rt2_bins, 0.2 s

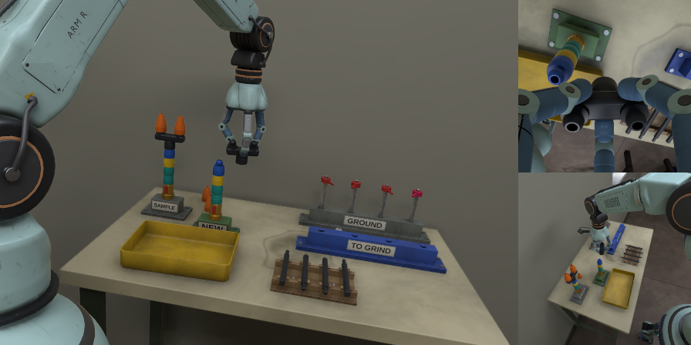R 483 -236 228, 1 -1 -100, -24 -97 0, 29, tips 0 -21 146, 19 11 146, -22 12 147. Base. Camera -429 -356 469, 95 8 -31, 11 -99 10

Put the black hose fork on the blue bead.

0 127 144 143 127 128 100 230 128 128 128 128 128 128 128 128 128 128 128 128
